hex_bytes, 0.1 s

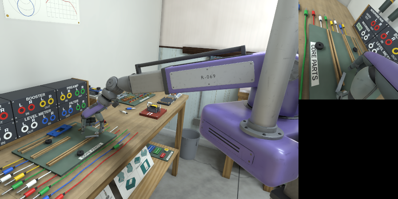R -236 421 767, 0 100 0, -94 0 -33, 36, tips 15 10 122, 15 85 123, 6 36 87, -9 32 78, -18 32 70. Base. Camera 466, 2 32 95, 100 -5 0

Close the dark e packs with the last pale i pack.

8038028058008008009D3800800800800800800800800800800800800800800800800800800
